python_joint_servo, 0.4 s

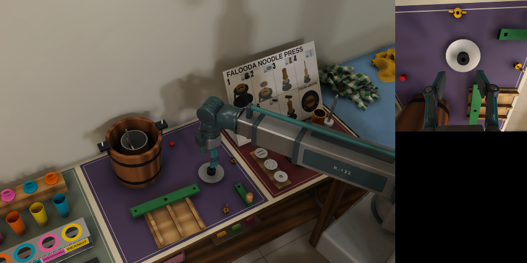R joints -19 85 109 36 0 -85 120, 620 197 98, 0 0 -100, -98 19 0, 56. Torso joints 669. Base. Camera -62 837 1234, 52 -44 -73, -64 -77 1
arm.servo_j([-0.333, 1.483, 0.109, 0.036, -0.003, -1.481, 2.095])
arm.gripper.move(0.056)
torso.move(0.669)
base.move(0.000, 0.000, 0.000)

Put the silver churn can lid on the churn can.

arm.servo_j([-0.327, 1.463, 0.105, 0.031, -0.005, -1.461, 2.090])
